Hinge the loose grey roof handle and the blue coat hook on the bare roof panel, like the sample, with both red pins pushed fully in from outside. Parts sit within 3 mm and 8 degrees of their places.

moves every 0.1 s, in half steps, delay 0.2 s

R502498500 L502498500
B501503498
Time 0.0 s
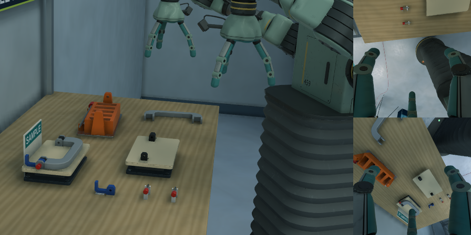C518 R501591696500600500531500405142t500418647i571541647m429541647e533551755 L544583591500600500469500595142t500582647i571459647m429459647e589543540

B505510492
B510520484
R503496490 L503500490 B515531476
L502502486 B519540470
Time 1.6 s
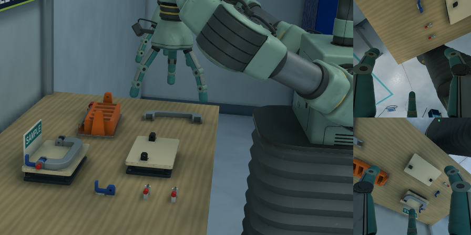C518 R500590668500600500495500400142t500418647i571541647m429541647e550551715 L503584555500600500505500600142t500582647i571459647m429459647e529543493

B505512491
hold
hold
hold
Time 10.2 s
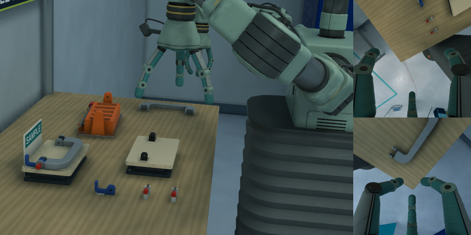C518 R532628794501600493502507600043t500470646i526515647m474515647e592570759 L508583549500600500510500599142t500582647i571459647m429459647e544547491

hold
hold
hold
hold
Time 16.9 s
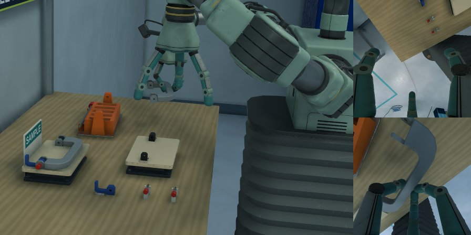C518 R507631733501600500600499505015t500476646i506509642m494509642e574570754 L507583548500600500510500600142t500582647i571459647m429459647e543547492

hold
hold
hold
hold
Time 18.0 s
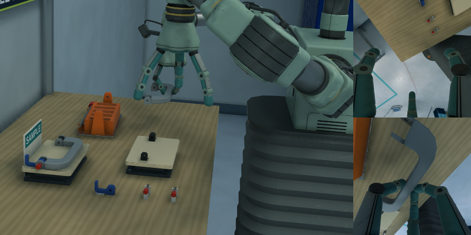C518 R507631726502600499600498490015t500476646i506509642m494509642e572570753 L507583548500600500510500600142t500582647i571459647m429459647e543547492

B500501500
B499507500
B498517500
B497528499
B495539499
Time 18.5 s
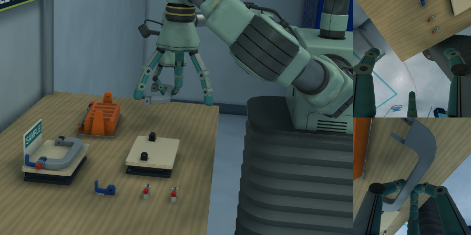C518 R507632726502600499600498490015t500476646i506509642m494509641e572570752 L507583548500600499510501600142t500582647i571459647m429459647e543547491

B494550499
Ri487483487m512482488 B493558499
B493563498
Rt500525487i484485486m515485486 B492567498
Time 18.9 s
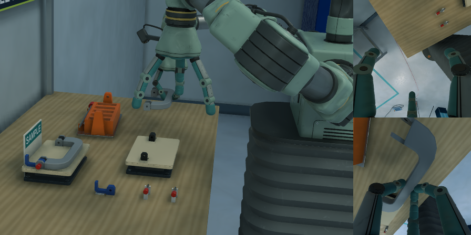C518 R508631708502600499599498490015t500476646i506509642m494509642e572570737 L507583529500600500510500599142t500582647i571459647m429459647e544547475

B492569499
B491568499
B492566499
B493562499
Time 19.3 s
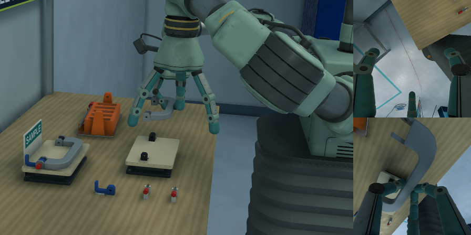C518 R509631680502600499599498490015t500476646i506509642m494509641e573570710 L507583502500600500511500599142t500582647i571459647m429459647e543547449

B494555499
B494546499
B495536499
B497525499
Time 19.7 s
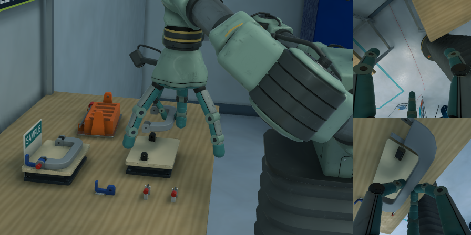C518 R509631655502600500599498489015t500476646i506509642m494509641e574570684 L507583476500600500511500599142t500582647i571459647m429459647e543547424

B499513499
R503500506
hold
hold
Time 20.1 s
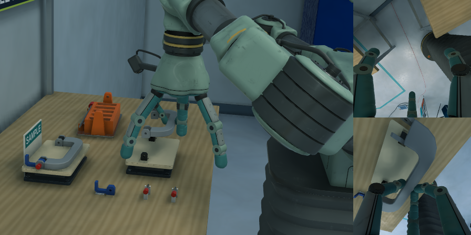C518 R510631646502600500599498489015t500476646i506509642m494509641e575570673 L508583468500600500511500599142t500582647i571459647m429459647e542547413

hold
hold
hold
hold
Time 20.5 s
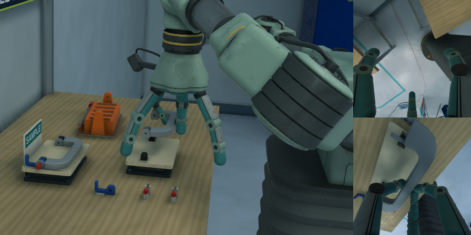C518 R510631648502600499599498489015t500476646i506509642m494509641e575570673 L507583470500600500511500599142t500582647i571459647m429459647e542547412

hold
hold
R501516496
R499534492
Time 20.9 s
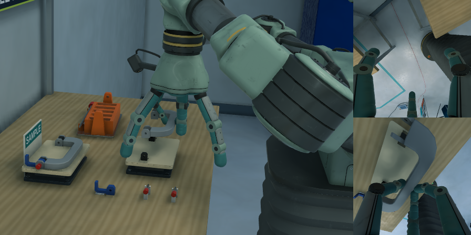C518 R510631647502600499599498489015t500476646i506509642m494509641e575570673 L507583469500600500511500599142t500582647i571459647m429459647e543547412

R498550488500498500500
R498552488
R499538492500498502500
hold
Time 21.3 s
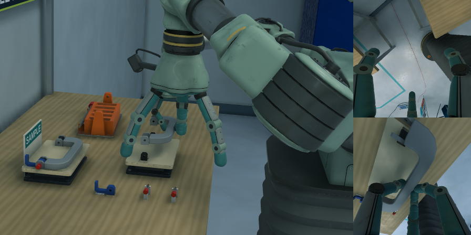C518 R509637646502600499599498489015t500476646i506509642m494509641e574572673 L507583469500600500511500599142t500582647i571459647m429459647e542547412

hold
hold
hold
hold
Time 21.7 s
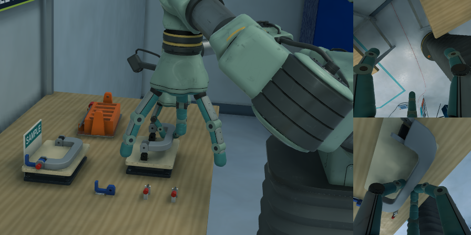C518 R509641646502600499599498490015t500476646i506509642m494509641e573574673 L507583469500600500511500599142t500582647i571459647m429459647e542547412

R501502496
R501506494502500500500
R501510494
R503510496
R504508501
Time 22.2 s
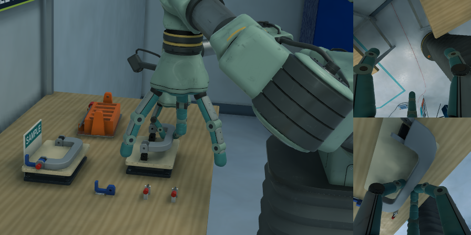C518 R509642645502600499599498490015t500476646i506509642m494509641e573574673 L507583469500600500511500599142t500582647i571459647m429459647e542547412

R504504503
R504502503
R502502502
R502508500
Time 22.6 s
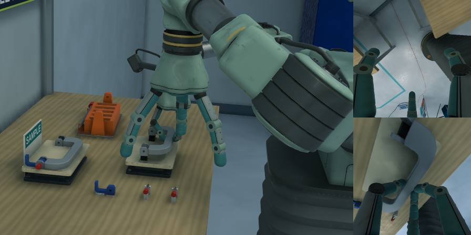C518 R509643645501600500599499490015t500476646i506509642m494509641e573575673 L507583469500600500511500599142t500582647i571459647m429459647e542547412

R502514500
R502518498
R502518498
R502514498
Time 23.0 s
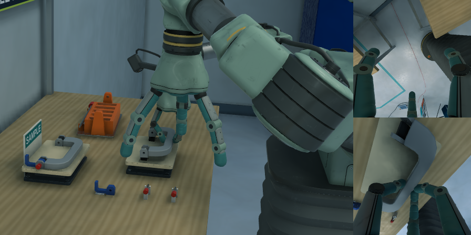C518 R509645646502600500599498490015t500476646i506509642m495509641e573576673 L507583469500600500511500599142t500582647i571459647m429459647e542547412

R502508498
R500502498
R501500496
R500502498499500504500
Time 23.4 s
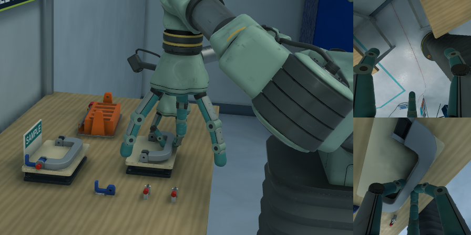C518 R509648646502600500599498490015t500476646i506509642m495509641e572577673 L507583469500600500511500599142t500582647i571459647m429459647e542547412

R500504498501500506500
R502506500501500510500
R504506499501500510500
R504502499501500508500
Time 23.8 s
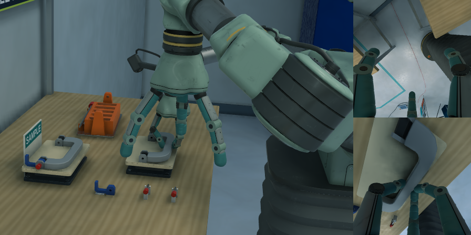C518 R509649645500600500599500490015t500476646i506509641m494509641e573577673 L507583469500600500511500599142t500582647i571459647m429459647e542547412

hold
R502498498
hold
hold
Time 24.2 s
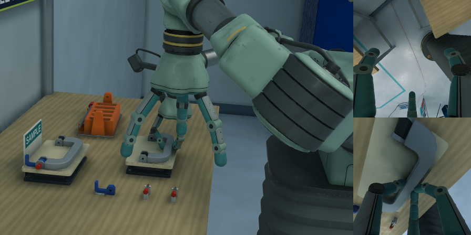C518 R509650645496600501599504490015t500476646i506509641m495509641e575578674 L508583469500600500511500599142t500582647i571459647m429459647e542547412

Rt500523489i486488489m513488489
Rt500512495i498495497m501495497
Rt500499500i513504504m487504504
Rt500495501i518507505m482507505
Rt500494501i520507506m480507506
Rt500495501i514503503m485503503
Rt500498500i505500501m495500501
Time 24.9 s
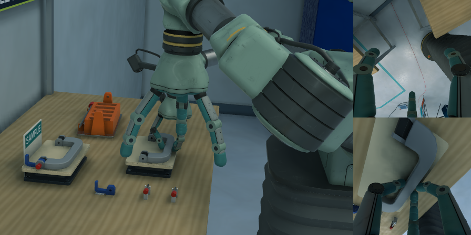C518 R509650645495600501599505490027t500475646i514513644m486513644e575578674 L507583469500600500511500599142t500582647i571459647m429459647e542547412

R502498500i501498500m499498500
R502486500500502500500t500501500m502499500
R500466498500506500500
R486448482500520500500
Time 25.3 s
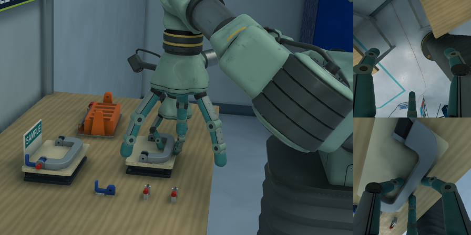C518 R509650645496600501599505490045t500470647i526515647m474515647e575578674 L507583469500600500511500599142t500582647i571459647m429459647e542547412

R464444455500542500500i499500500
R437454425500564498500t500505500i495497500m505497500
R416468402498580498500
R406480390498588498500t500506500i495497500m505497500
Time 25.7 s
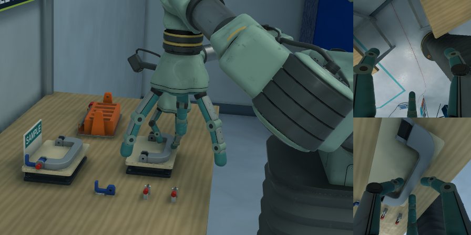C518 R507644643496600501598505481042t500471647i526514647m475515647e573576673 L508583469500600500511500599142t500582647i571459647m429459647e542547412

R402490386498592498500t500505500i494497500m505497500
R403496384498592498500t500503499i496498498m504498498
R403498384498592498500t500510496i486492494m514492494
R403502384498592500500t500504499i495497498m505497498
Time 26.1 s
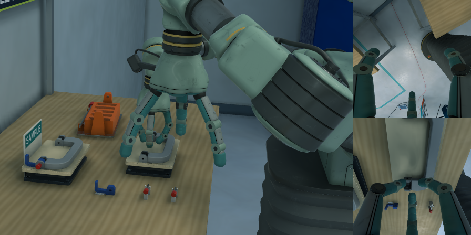C518 R492640627498600502579503439029t500478647i520511647m480511647e554576663 L507583469500600500511500599142t500582647i571459647m429459647e542547412

R403508384498592500500t500509497i489494495m511494495
R406518390498590500500t500496502i505503503m495503503
R415530400498584502500t500496502m494503503
R436542423498572502500
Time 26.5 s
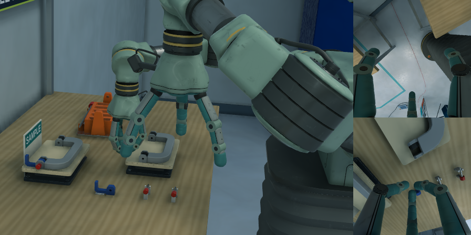C518 R476641608500600501538501407011t500485645i511506643m490506643e535578646 L507583469500600500511500599142t500582647i571459647m429459647e543547412

R460550450498552502500
R483544478498532502500
R495528493
R500510500500506502500
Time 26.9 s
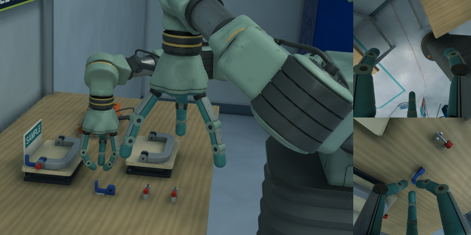C518 R463647594501600500496500400021t500481646i516509646m484509646e525584629 L507583469500600500511500599142t500582647i571459647m429459647e543547412

R502500502
hold
hold
hold
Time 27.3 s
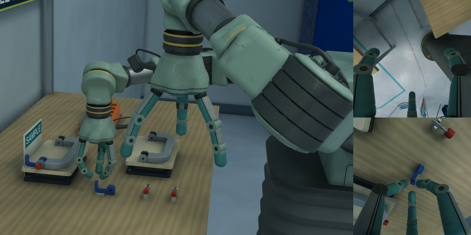C518 R462651593500600500489500401021t500481647i516509646m484509646e524587627 L508583469500600500511500599142t500582647i571459647m429459647e543547412

hold
R504498503
R505498505
hold
R504498503
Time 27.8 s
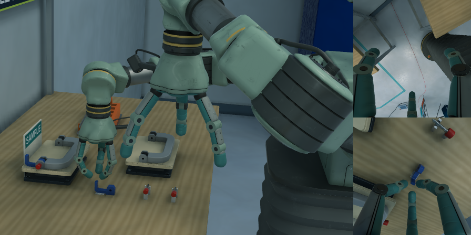C518 R462651593500600500489500401021t500481647i516509646m484509646e524587628 L507583469500600500511500599142t500582647i571459647m429459647e543547412

hold
hold
R502514500
R502530500t500504500i497498500m503498500
R502538500t500505500i496498500m504498500
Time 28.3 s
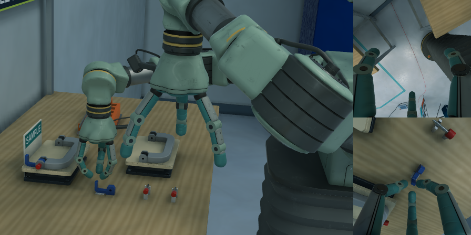C518 R463651594500600500489500401021t500481647i516509646m484509646e524587628 L507583469500600500511500599142t500582647i571459647m429459647e543547412

R502534500t500505500i496498500
R502520500t500505500i496498500m504498500
Rt500505500i496498500m504498500
Rt500505500i496498500m504498500
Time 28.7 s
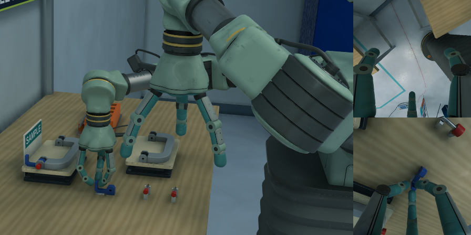C518 R462656594500600500489500401013t500486647i513507647m487507646e524590627 L507583469500600500511500599142t500582647i571459647m429459647e543547412

Rt500505500i496497500m504498500
Rt500505500i500500499m500500499
Rt500503498i495498497m504497497
Ri494497496m506496496
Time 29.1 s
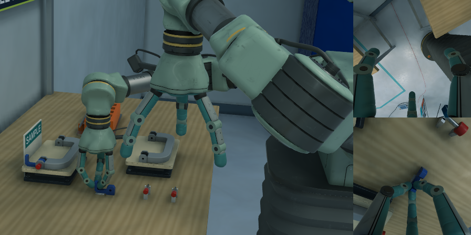C518 R462657593500600500489500401006t500491647i510505648m490506647e524591627 L507583469500600500511500599142t500582647i571459647m429459647e543547412

Rt500502498i492496497m508496497
Ri493497498m507498498
Ri493499498
hold
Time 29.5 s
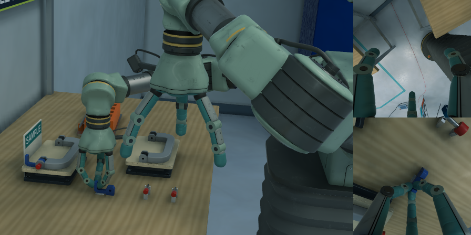C518 R462657593500600500489500401003t500492646i509504646m490504646e524591627 L507583469500600500511500599142t500582647i571459647m429459647e543547412

hold
R504476503502498500500m507499497
R507454507
R518424529508498499500
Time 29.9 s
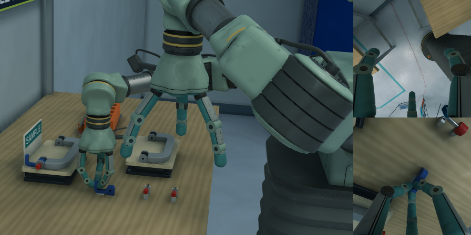C518 R462657593500600500489500401003t500493646i509505647m490505647e524591627 L507583469500600500511500599142t500582647i571459647m429459647e543547412

R533412555512500500500
R552416592516500498500
R567434618518500498500
R575458631519498496500t500502499
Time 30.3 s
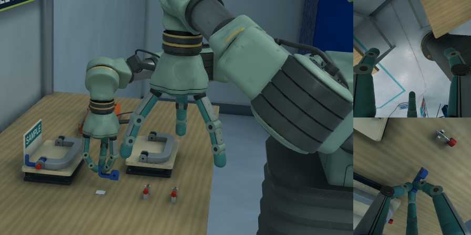C518 R465646598500600505490505401003t500493646i509505647m490505647e526585630 L507583469500600500511500599142t500582647i571459647m429459647e543547412

R574476627519498496500
R559490601515498496500
R543500572510500497500
R525502542
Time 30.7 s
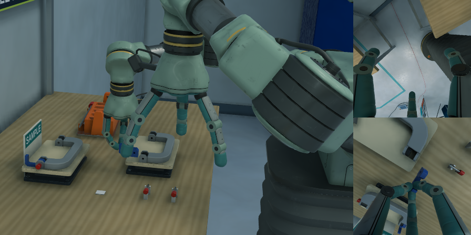C518 R476639619501599515491515402003t500493646i509505647m490505647e535577645 L508583469500600500511500599142t500582647i571459647m429459647e543547412

Rt500501500
Ri493499497
hold
hold
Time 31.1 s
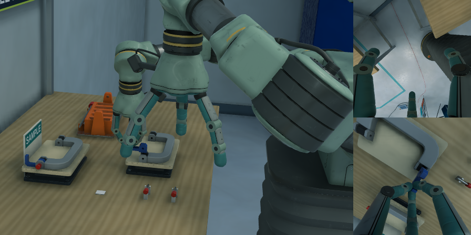C518 R480640626502598518491518402003t500492646i509505647m490505647e540576651 L507583469500600500511500599142t500582647i571459647m429459647e543547412

R502504498502502498500
R502510498504502497500
R503510496
R503506494
R503502496498500500500
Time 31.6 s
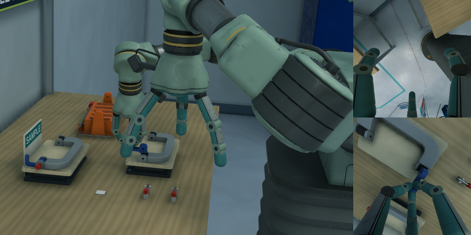C518 R480641626503598519491519402003t500492647i509505647m490505647e540576650 L507583469500600500511500599142t500582647i571459647m429459647e543547412

R502500498492500501500
R504500503482500502500
R503500508473500502500
R505506511469500504500
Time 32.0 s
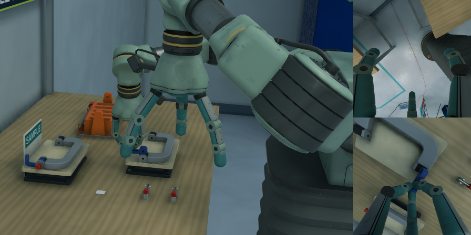C518 R480642625504598519491519402003t500492647i509505647m490505647e539577650 L507583469500600500511500599142t500582647i571459647m429459647e543547412

R504510513471500504500
R507512509
R507514505
R506514503
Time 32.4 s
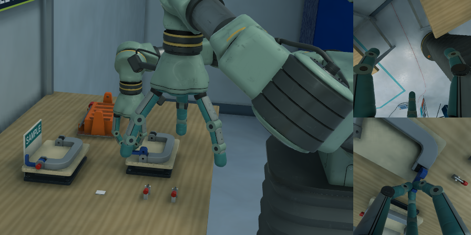C518 R481643626502600504491504401003t500492647i509505647m490505647e543580654 L507583469500600500511500599142t500582647i571459647m429459647e543547412

R504514501
R502512500
R502510500
R502506500
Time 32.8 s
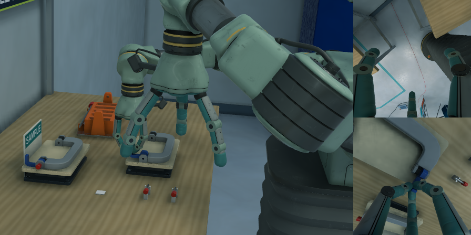C518 R481646627502600500491500400003t500492647i509505647m490505647e545582656 L507583469500600500511500599142t500582647i571459647m429459647e543547412

hold
hold
hold
hold
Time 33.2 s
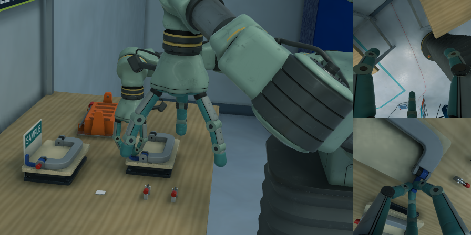C518 R481647627502600500491500400003t500492647i509505647m490505647e545583656 L507583469500600500511500599142t500582647i571459647m429459647e543547412

hold
R502500498
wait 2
Rt500501500i496499499m504500499
Rt500501500i500500501m500500501
Rt500498500i501501500m499501500
Rt500497500i502502500m498502500
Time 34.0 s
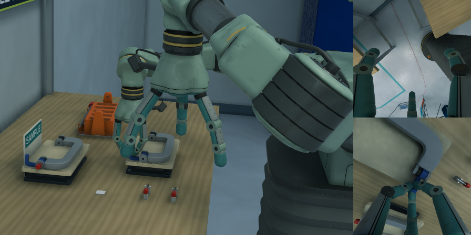C518 R481647627502600500491500400003t500492647i509505647m490505647e545583655 L507583469500600500511500599142t500582647i571459647m429459647e543547412

Rt500495500i503502499m497502499
Rt500492500i506504499m494504499
Rt500493500i504503500m496503500
Ri503502500m498502500
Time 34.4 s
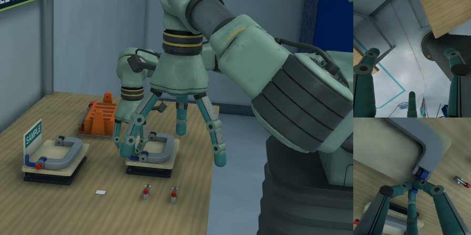C518 R481648627502600500491500400009t500490647i511506647m488506647e545583655 L507583469500600500511500599142t500582647i571459647m429459647e543547412

hold
hold
R502486500498498500500t500496500i503502500m497501500
R502468498498494500500
R505456491500476500500
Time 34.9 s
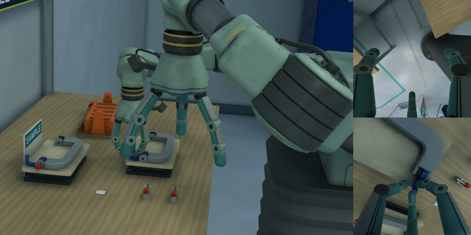C518 R481648627502600500491500400019t500483647i516509647m485509647e545583655 L507583469500600500511500599142t500582647i571459647m429459647e543547412

R509456479500446500500m499501500
R515468464500418500500
R517478452500396502500
R520488444500384502500
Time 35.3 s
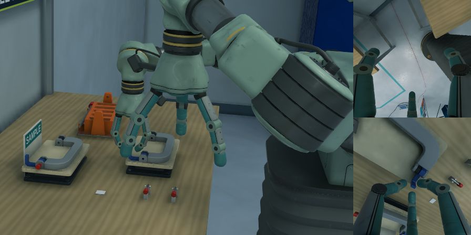C518 R481643626502600500502500400026t500479647i518510647m482510647e545580655 L507583469500600500511500599142t500582647i571459647m429459647e543547412

R520492440500380502500
R522496440500378500500
R522496440500378500500
R522498440498378500500
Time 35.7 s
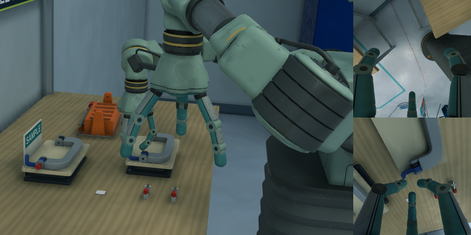C518 R484640617501600501559500419026t500479647i518510647m482510647e544577654 L507583469500600500511500599142t500582647i571459647m429459647e543547412

R522498440498378500500
R522500438498378500500
R522502440500378500500
R522504440500378500500
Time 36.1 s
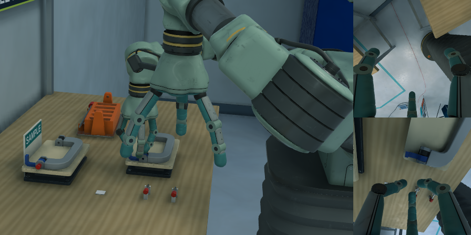C518 R487640608500600501597500475026t500479647i518510647m482510647e541574652 L507583469500600500511500599142t500582647i571459647m429459647e543547412

R522506440500378500500
R522512442498378500500
R522516444498378500500
R519522450498380500500
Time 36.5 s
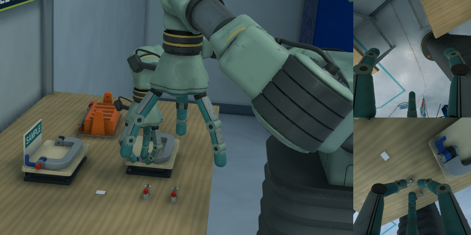C518 R490641598500600501590499543026t500479647i518510647m482510647e538571648 L507583469500600500511500599142t500582647i571459647m429459647e543547412

R516528456500384500500
R512534467500400500500
R509538479500426500500
R507532491500454500500
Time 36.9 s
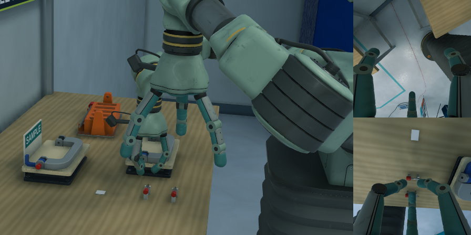C518 R493645589500600501544500590026t500479647i518511647m482510647e535571644 L507583469500600500511500599142t500582647i571459647m429459647e543547412

R504520499
hold
R502500502500498500500
R502498500
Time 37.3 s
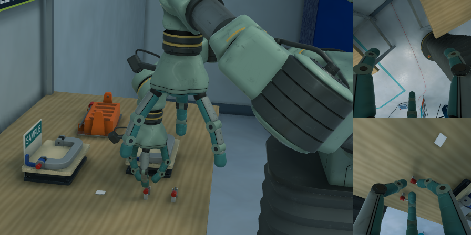C518 R494650586500600501511499599026t500479647i518510647m482510647e533572642 L507583469500600500511500599142t500582647i571459647m429459647e543547412

hold
R502500500
R502514502498500500500
R500530502t500505500i496498500m504498500
R500538502i495497500m504497500
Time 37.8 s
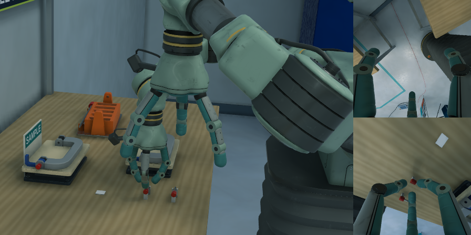C518 R494651586500600501510499599026t500479647i518510647m482510647e533573642 L507583469500600500511500599142t500582647i571459647m429459647e543547412

R502534502t500505500i495497500m504497500
R502522500t500505500i495497500m505497500
Rt500505500i495497500m505498500
Rt500505500i495497500m505497500
